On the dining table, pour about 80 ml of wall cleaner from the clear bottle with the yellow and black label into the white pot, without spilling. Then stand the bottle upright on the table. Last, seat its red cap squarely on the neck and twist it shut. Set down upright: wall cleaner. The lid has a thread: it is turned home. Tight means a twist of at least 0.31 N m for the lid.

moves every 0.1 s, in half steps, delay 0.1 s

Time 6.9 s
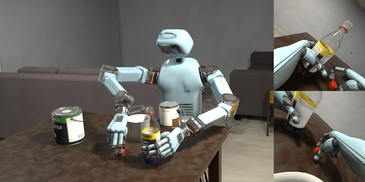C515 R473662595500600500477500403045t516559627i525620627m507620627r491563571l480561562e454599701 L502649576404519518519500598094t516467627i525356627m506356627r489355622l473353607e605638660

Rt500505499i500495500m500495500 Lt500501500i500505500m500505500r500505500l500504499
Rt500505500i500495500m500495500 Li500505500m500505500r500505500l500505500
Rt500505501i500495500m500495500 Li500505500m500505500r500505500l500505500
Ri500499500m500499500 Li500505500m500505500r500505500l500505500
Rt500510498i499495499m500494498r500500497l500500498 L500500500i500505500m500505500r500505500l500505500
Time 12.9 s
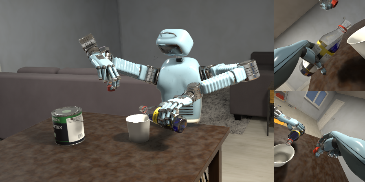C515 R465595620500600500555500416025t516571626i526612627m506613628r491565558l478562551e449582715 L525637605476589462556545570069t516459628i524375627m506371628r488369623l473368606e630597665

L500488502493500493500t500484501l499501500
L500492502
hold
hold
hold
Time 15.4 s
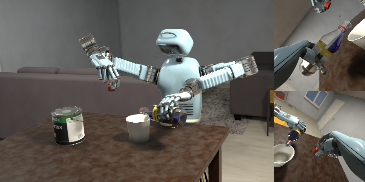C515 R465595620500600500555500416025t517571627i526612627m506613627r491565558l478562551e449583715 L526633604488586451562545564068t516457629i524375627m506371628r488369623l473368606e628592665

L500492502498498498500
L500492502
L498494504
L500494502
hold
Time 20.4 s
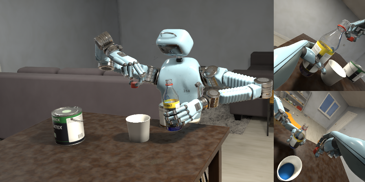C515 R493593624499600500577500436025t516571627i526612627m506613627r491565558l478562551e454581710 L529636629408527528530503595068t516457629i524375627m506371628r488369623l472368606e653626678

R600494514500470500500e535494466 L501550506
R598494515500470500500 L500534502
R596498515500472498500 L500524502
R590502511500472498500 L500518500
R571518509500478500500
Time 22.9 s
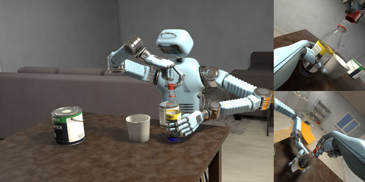C515 R532599629500600500596500472025t516571627i526612627m506613627r491565558l478562551e466584696 L530649631407522529530501595068t516457629i524375627m506371628r488369623l472368606e653640681

hold
hold
hold
R500504500
R502510502
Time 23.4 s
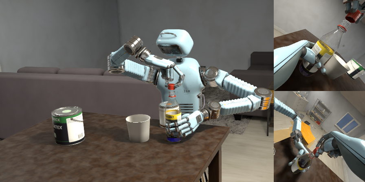C515 R532599629500600500596500472025t516571627i526612627m506613627r491565558l478562551e466584696 L530649631407522529530501595068t516457629i524375627m506371628r488369623l472368606e653640681

R502516502
R500518502
R500520500
R500522500
R500518502
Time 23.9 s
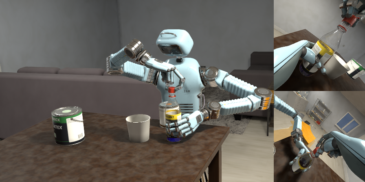C515 R532604629500600500596500472025t516571627i526612627m506613627r491565558l478562551e465586697 L530649631407522529530501595068t516457629i524375627m506371628r488369623l472368606e653640681

R500512500
hold
hold
hold
R498506500500522502500
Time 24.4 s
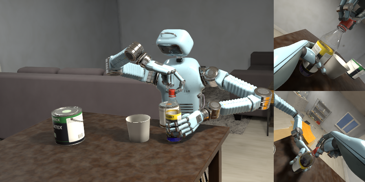C515 R533606629501600500596499472025t516571627i526612627m506613627r491565558l478562551e464588697 L530649631407522529530501595068t516457629i524375627m506371628r488369623l472368606e653639681

R498506502500546502500e464472544
R498504504502566502500
R500504502502582502500
R502506502500586500500e500422558
R502506502500586500500
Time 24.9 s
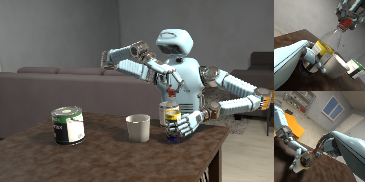C515 R533606629500600500573500431026t516570627i525612627m506613627r491565558l478562551e457579708 L530649631407522530531501595068t516457629i524375627m506371628r488369623l472368606e653640681

R502506502502588502500t502521494i498486498
R502506500502592502500
R502506500500594502500e597432487
R502506498500594502500
R502504498502594502500
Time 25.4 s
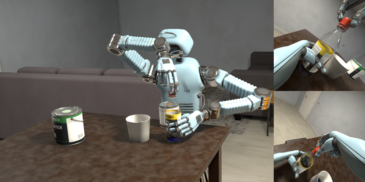C515 R533606629501600500497500400026t516570627i525612627m506613627r491565558l478562551e472559712 L530649631407522529530501595068t516457629i524375627m506371628r488369623l472368606e653640681

R502506498502594502500e639476462
R502506498502596502500
R502506498502594502500e645514460
R502504498502582502500
R502504500502564502500
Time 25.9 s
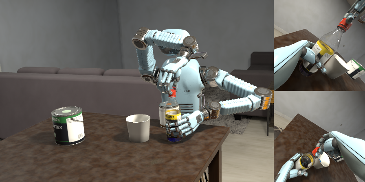C515 R534606628501600500421500439026t516570627i525611627m506613627r491565558l478562551e507554702 L530649631407522529530501595067t517457629i524375627m506371628r488369623l472368606e653639681

R500504500500538500500
R500504500500514500500
hold
hold
Rt502519495i498487498m500486496
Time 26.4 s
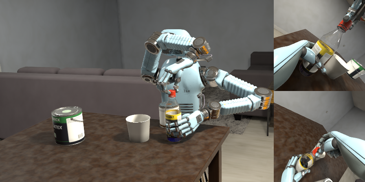C515 R534607628499600500406499466026t516570627i525611627m506613627r491565558l478562551e520560698 L530649631407522529530501595067t517457629i524375627m506371628r488369623l472368606e653639681

Rt501508498i499494499m500493498
Rt500500499i500501500m500501500
Rt500498500i500503500m500503500
Rt500496500i500504500m500505500
Rt500490501i500508500m500508500r500498504l500500502
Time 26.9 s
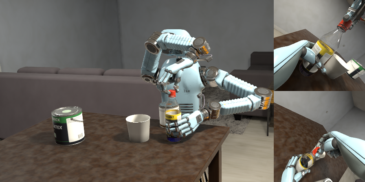C515 R534607628499600500406499466030t516568626i526614627m506615627r491565558l478562551e520560698 L530649631407522529530501595067t517457629i524375627m506371628r488369623l472368606e653639681

Rt500489501i500508500m500508500r500499505l500500504
R500500502i500504500m500502500r500497507l501499504
Rt500497500i500499500r500500508l502499507
R498498500500486500500i500498500l501500504
R498500500500464500500i500499500r500502504l500501504e456468524
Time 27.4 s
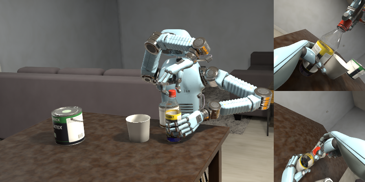C515 R534607628500600500406500466047t516558627i525621627m507621627r491562566l479561556e520560698 L530649631407522529530501595067t516457629i524375627m506371628r488369623l472368606e653639681

R496500502500440498500r500500503l501500502
R496498504500420498500r500500503l501500502
R496498504500410498500
R498500504500408500500l501500502e367498541
R498500502500406500500
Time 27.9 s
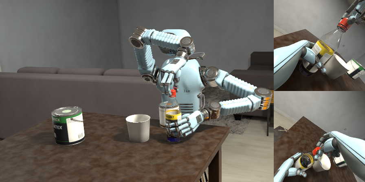C515 R533607628500600500442500419045t516559627i525620627m507620627r491563571l479561561e496552706 L530649631407522529530501595067t516457629i524375627m506371628r488369623l472368606e653639681

R498500502502406498500l501499501
R494500501502408498500e386552527
R494500501500408498500
R498498498500408498500e419580496
R495498494500410498500e438606464
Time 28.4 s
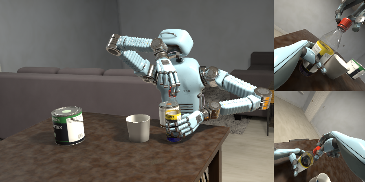C515 R533608629499600500526501404045t516559627i525620627m507620627r491563572l480561562e465563714 L530649631407522529530501595067t516457629i524375627m506371628r488369623l472368606e653639681

R493500495500410498500e464618441
R494502497502410498500
R496502498502418498500
R500500498502434498500
R500502500502458498500
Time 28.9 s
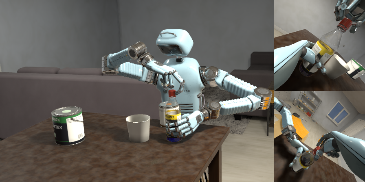C515 R532607628499600499589500454045t516559627i525620627m507620627r491563572l480561562e459587701 L530649631407522529530501595067t516457629i524375627m506371628r488369623l472368606e653639681

R500502500502482498500
hold
Rt500501500i500499500m500499500
Rt500505499i500495500m500495500
hold
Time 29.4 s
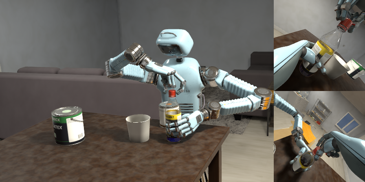C515 R532607628501600500596499472045t516559627i525620627m507620627r491563572l480561562e464590696 L530649631407522529530501595067t516457629i524375627m506371628r488369623l472368606e653639681

Rt500505499i500495500m500495500
Rt500505499i500495500m500495500
Rt500505502i500495500m500495500
Rt500501501i500499500m501500500
Rt500508498i499495499m500496499r499500497l500500498
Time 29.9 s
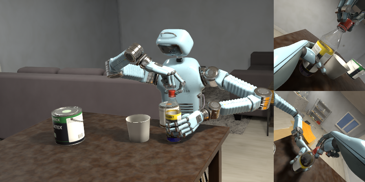C515 R532607628501600500596500472030t516567627i526613628m506613627r491563572l480561562e464590696 L530649631407522529530501595067t516457629i524375627m506371628r488369623l472368606e653639681

Rt501516495i499491498m500491498r500499496l500500496
Rt502522494i498487498m499487497l501500496
Ri498487497r500500496l501500496
R500500502500514502500t502521495i498484497m500485496r500500496l501500497
R500500502500536502500r500500496l501500497
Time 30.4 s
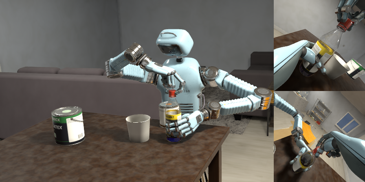C515 R532607628501600500596499472026t516570626i525613627m506614627r491562568l480561558e464590696 L530649631407522529530501595067t516457629i524375627m506371628r488369623l472368606e653639681

R500500502500558502500r499500496l500500497e463464550
R500500502500576502500
R500500504500586500500m499484496r499500496l500500497
R502500504500588500500
R502502502500588500500r500501497l500501497
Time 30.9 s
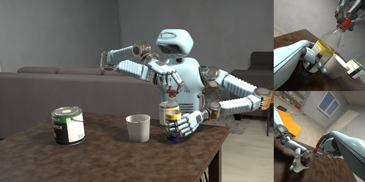C515 R532607629500600500565500424026t516571626i526613627m507614627r490561562l479561554e456580708 L530649631407522530531501595067t517457629i524375627m506371628r488369623l472368606e653639681

R502502500500590502500e558430500
R502500500500594502500
R504500500500596502500r499502499
R504500500500596502500e621450464
R502500498500596502500
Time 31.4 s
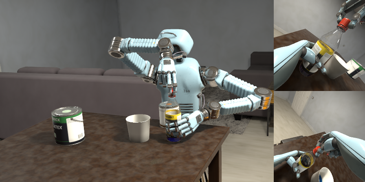C515 R533608629501600500485500401026t516571626i526613627m506614627r491562559l478562551e473563707 L530649631407522530530501595067t517457629i524375627m506371628r488369623l472368606e653639681

R502500498502596502500r500502499
R502500498502596502500e641504462
R502502500500588502500e638510475
R502502502500572502500e619514486
R500500502500550500500e588514492
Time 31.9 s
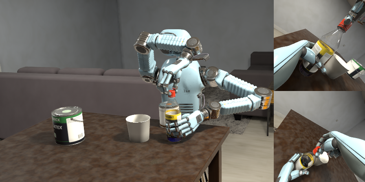C515 R534608628500600500414500448026t515571626i526612627m506614627r491564558l478562551e509559697 L530649631407522530530500595067t517457629i524375627m506371628r488369623l472368606e653639681

R500500502500526500500
hold
hold
hold
Rt507520495i497486497
